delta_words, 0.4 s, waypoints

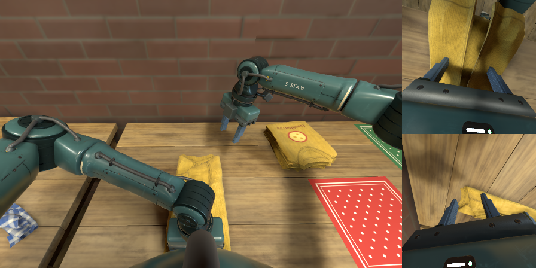R 93 389 437, -17 99 0, 55 10 -83, 53. L -11 505 134, 0 100 -9, -100 0 -1, 90. Base. Head 0 42. Camera 1342, 0 67 74, 100 0 0

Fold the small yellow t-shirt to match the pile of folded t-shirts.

R left 2 down 4 tipnear 1 cw 4 L left 1 up 22 away 1 tipaway 0 B500500500 E500501
